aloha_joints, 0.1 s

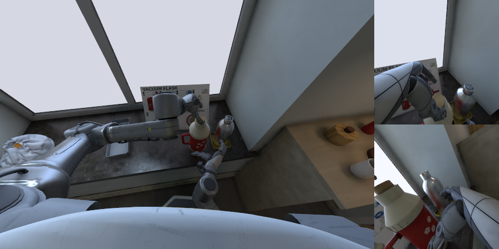R joints -21 5 -43 105 -77 -53 153, 446 -79 137, 81 39 -43, 43 -90 0, 104, tips 6 -32 120, 25 133 121, 7 133 121, -11 134 117. L joints 42 33 -61 133 16 -82 104, 523 -38 315, 3 -56 -83, -100 -5 0, 47, tips 12 -7 134, 16 -95 135, 7 -47 81, -11 -43 71. Torso joints 657. Base. Head 3 54. Camera 126 5 771, 58 3 -81, 5 -100 0
[0.739, 0.579, -1.069, 2.317, 0.275, -1.428, 1.819, 0.46, 0.012, -0.007, 0.134, 0.016, -0.095, 0.135, 0.007, -0.047, 0.081, -0.011, -0.043, 0.071, -0.372, 0.095, -0.758, 1.841, -1.338, -0.917, 2.668, 1.00, 0.006, -0.032, 0.120, 0.025, 0.133, 0.121, 0.007, 0.133, 0.121, -0.011, 0.134, 0.117, 0.657, 0.000, 0.000, 0.000, 0.054, 0.943]

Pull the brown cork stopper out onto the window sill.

[0.731, 0.578, -1.074, 2.312, 0.266, -1.421, 1.817, 0.46, 0.012, -0.009, 0.134, 0.016, -0.093, 0.135, 0.007, -0.047, 0.080, -0.011, -0.043, 0.072, -0.362, 0.089, -0.754, 1.827, -1.338, -0.915, 2.672, 1.00, 0.007, -0.031, 0.122, 0.025, 0.132, 0.122, 0.007, 0.132, 0.123, -0.011, 0.132, 0.119, 0.657, 0.000, 0.000, 0.000, 0.053, 0.943]
